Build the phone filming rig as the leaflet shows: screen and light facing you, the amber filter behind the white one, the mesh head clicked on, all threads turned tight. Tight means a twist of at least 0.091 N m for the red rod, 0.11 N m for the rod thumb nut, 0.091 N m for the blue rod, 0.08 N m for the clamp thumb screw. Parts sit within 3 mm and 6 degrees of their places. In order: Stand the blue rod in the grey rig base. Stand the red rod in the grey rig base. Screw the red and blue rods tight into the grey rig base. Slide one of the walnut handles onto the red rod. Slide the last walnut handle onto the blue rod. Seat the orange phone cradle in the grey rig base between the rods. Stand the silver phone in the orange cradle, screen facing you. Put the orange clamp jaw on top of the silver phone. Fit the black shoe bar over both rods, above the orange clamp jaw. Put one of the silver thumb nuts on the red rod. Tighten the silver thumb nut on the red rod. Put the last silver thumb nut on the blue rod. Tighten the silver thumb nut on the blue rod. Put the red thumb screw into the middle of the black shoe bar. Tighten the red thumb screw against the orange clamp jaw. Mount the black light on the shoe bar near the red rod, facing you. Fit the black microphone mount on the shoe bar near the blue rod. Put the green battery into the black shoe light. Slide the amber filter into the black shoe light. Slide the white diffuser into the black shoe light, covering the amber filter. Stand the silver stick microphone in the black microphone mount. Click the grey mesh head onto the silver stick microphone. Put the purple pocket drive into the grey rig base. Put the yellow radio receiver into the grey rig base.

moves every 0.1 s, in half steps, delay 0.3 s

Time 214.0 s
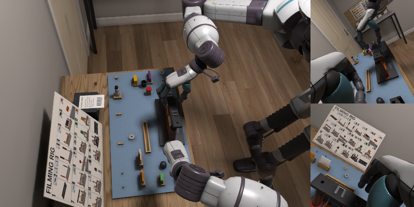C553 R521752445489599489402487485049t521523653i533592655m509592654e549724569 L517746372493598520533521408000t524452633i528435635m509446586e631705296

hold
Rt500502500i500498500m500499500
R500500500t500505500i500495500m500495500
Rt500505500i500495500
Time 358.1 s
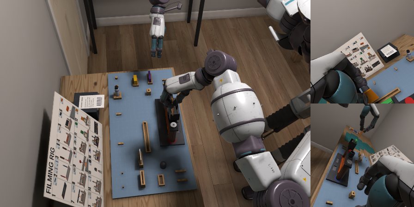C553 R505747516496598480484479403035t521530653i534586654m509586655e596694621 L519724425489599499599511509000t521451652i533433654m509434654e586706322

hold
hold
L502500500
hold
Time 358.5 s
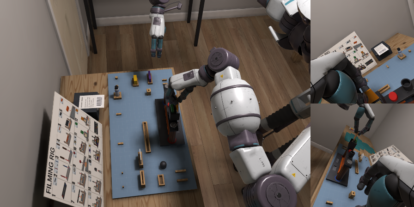C553 R505747516496598480484479403035t521530653i534586654m509586655e596694621 L523731432490599499599510509000t521451652i533433654m509434654e582710326

L500506500500502498500
L498510502
L500510502498502498500
L500510500e502496498
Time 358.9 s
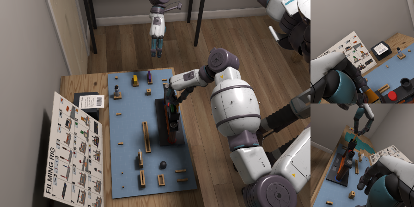C553 R505747517496598479484479403035t521530653i534586654m509586655e596694621 L523731432490599499599510509000t521451652i533433654m509434654e582710326

L500510500
L500510500
L500512500
L500512500
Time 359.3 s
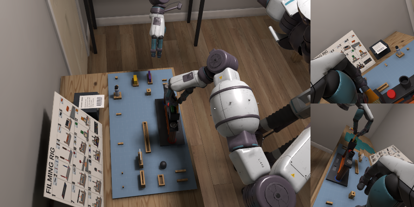C553 R505747516496598480484479403035t521530653i534586654m509586655e596694621 L523733433491600498599509507000t521451652i533433654m509434654e582710326

L500512500
L500510500
L500510500
L500510500
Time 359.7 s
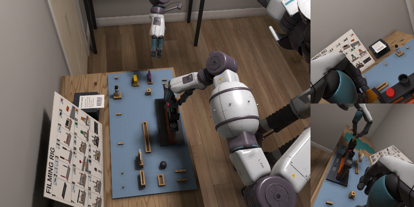C553 R505747516496598480484479403035t521530653i534586654m509586655e596694621 L523736433491600498599509507000t521451652i533433654m509434654e582711326

L500508500
hold
L500500500
hold
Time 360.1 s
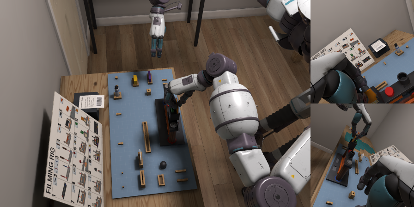C553 R505747516496598480484479403035t521530653i534586654m509586655e596694621 L523738433491600498599509507000t521451652i533433654m509434654e583713325

Lt501490497i499505499m499505498
Lt500497499i500502499m500502499
Lt500501500i500500499m500499500
Li500499500
Li500499500m500499500
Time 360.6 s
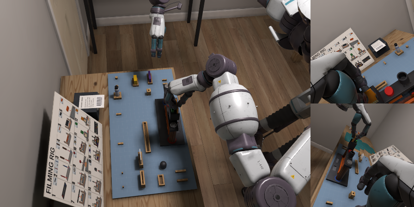C553 R505747516496598480484479403035t521530653i534586654m509586655e596694621 L523738433491600498599509507000t521452653i533433654m509434654e583713325

Lt500501500i500498500m500499500
Lt500503500i500497500m500497500
hold
Li500498500m500497500
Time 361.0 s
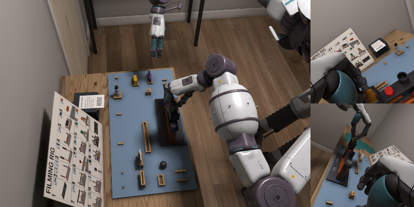C553 R505747516496598480484479403035t521530653i534586654m509586655e596694621 L523738433491600498599509507001t521453653i533432654m509432654e583713325

Li500498500m500497500
Lt500501500
hold
hold
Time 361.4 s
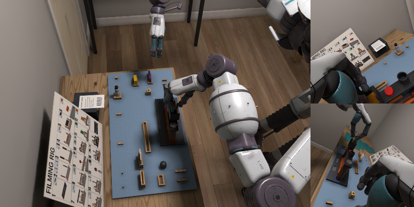C553 R505747516496598480484479403035t521530653i534586654m509586655e596694621 L523738433491600498599509507006t521456653i533429654m509429654e583713325

L500498500
L500494500t500503500i500497500m500497500
L495474497t500505500i500495500m500495500
L488456488
L467468463
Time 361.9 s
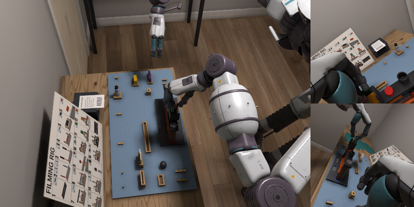C553 R505747516496598480484479403035t521530653i534586654m509586655e596694621 L523738433491600498599509507009t521457653i533427654m509427654e583713325

L445498441502498500500e535496465
L435532428e542510464
L435550428502498502500e543520466
L440562434
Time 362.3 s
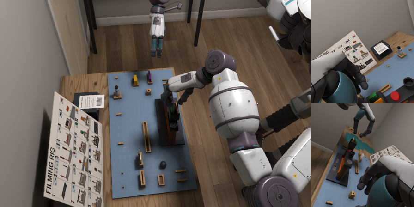C553 R505747517496598479484479403035t521530653i534586654m509586655e596694621 L520732429491600498599509507019t521461653i533423654m509422654e584710324

L442566437500496502500
L442566437
L442568437
L443568439503498504500e526522487
